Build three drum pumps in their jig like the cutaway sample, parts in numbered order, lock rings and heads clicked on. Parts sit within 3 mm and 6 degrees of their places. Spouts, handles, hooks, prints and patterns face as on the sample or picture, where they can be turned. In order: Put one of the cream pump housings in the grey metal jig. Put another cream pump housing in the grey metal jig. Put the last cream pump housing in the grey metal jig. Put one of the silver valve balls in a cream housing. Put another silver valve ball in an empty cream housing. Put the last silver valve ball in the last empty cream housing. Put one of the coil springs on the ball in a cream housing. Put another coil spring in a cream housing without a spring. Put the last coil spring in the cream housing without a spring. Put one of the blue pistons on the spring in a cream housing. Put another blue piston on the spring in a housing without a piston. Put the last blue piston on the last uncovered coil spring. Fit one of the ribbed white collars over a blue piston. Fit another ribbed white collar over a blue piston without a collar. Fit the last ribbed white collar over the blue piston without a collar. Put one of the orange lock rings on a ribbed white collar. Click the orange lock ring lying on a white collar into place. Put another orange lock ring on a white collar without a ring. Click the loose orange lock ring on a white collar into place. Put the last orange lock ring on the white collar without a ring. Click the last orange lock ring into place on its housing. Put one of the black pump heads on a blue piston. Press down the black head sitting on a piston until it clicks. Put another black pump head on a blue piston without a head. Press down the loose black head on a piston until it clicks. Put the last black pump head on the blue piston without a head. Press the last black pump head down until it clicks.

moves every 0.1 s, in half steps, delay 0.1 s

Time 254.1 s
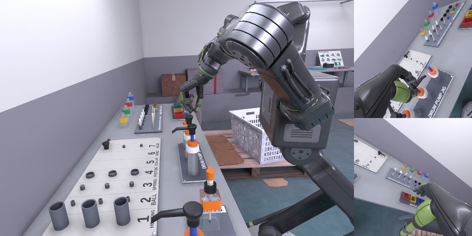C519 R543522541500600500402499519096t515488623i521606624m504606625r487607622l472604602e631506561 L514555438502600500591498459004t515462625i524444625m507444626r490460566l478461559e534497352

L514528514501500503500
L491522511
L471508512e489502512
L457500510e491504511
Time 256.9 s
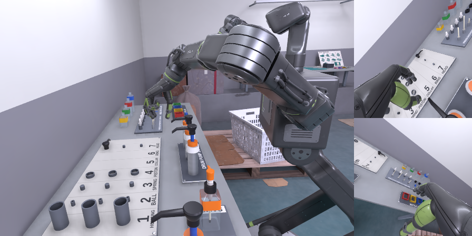C519 R543522541500600500402499519096t515488623i521606624m504606625r487607622l472604602e631506561 L476558427501600500595499470039t515480625i524426625m507426626r490460566l478461559e529507348

L410534454499484502500e478526507
L412536455500484500500e478526512
L411538457500486500500e477526516
L411538457499486502500
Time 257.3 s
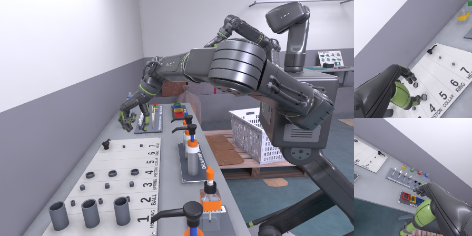C519 R543522541500600500402499519096t515488623i521606624m504606625r487607622l472604602e631506561 L456566418501600500598499482040t515480625i524426625m507426626r490460566l478461559e524513351

L412538458501484503500
L412538458501484503500
L412540458501486503500
L414544459501486503500
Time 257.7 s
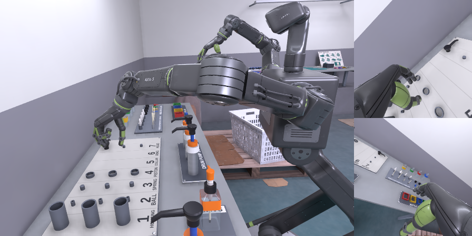C519 R543522541500600500402499519096t515488623i521606624m504606625r487607622l472604602e631506561 L436575409501600500600499493040t515480625i524426625m507426626r490460566l478461559e517521357

L419544463499486502500e470540552
L438538470499488502500
L457532481501492503500
L480516491
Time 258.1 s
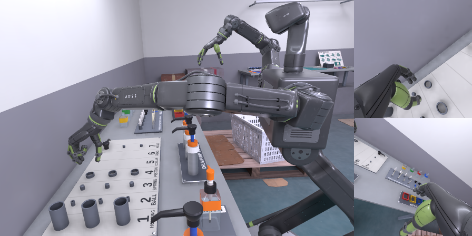C519 R543522541500600500402500519096t515488623i521606624m504606625r487607622l472604602e631506561 L420585402501600500600499502040t515480625i524426625m507426626r490460566l478461559e512530367

L495504497
L503498499500500500500
hold
hold
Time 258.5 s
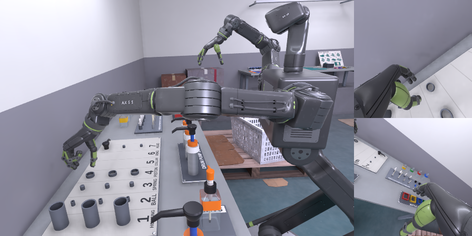C519 R543522541500600500402499519096t515488623i521606624m504606625r487607622l472604602e631506561 L418587401500600500600500503040t515480625i524426625m507426626r490460566l478461559e511531368

hold
hold
L503496499
hold
hold
